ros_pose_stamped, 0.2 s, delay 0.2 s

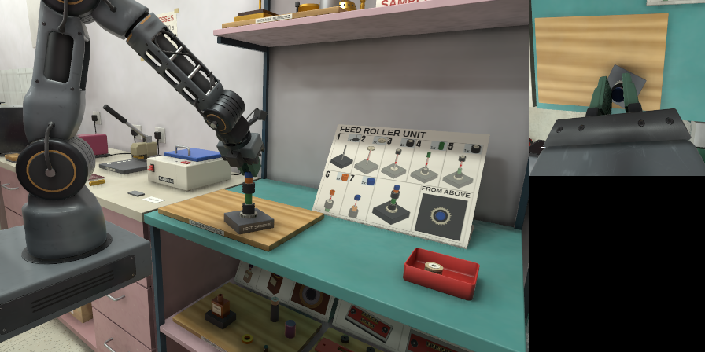R 447 -150 1030, 62 13 -77, 21 -98 1, 20. Base. Camera -188 -694 1208, 77 60 -23, 62 -78 2
pose: {position: {x: 0.4467, y: -0.1499, z: 1.0301}, orientation: {x: -0.936, y: -0.103, z: -0.335, w: 0.032}}
gripper: {position: 0.0202}
base: {forward: 0.0000, left: 0.0000, turn_left: 0.000}

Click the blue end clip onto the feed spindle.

pose: {position: {x: 0.4467, y: -0.1499, z: 1.0301}, orientation: {x: -0.936, y: -0.104, z: -0.335, w: 0.031}}
gripper: {position: 0.0362}
base: {forward: 0.0001, left: 0.0000, turn_left: 0.000}
